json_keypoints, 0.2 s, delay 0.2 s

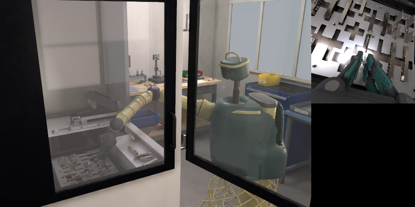R 925 24 108, 45 19 -87, 38 -93 -1, 13. Base. Camera 750 1699 961, -10 -95 -29, -99 11 -1
{"arm": {"points": [871.5, 1.5, 212.7, 918.9, 39.3, 107.9, 931.4, 8.7, 107.7]}, "base": [0.0, 0.0, 0.000]}

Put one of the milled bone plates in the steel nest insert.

{"arm": {"points": [872.4, 2.6, 201.9, 921.3, 34.7, 96.7, 928.9, 16.1, 96.5]}, "base": [0.1, 0.0, 0.000]}
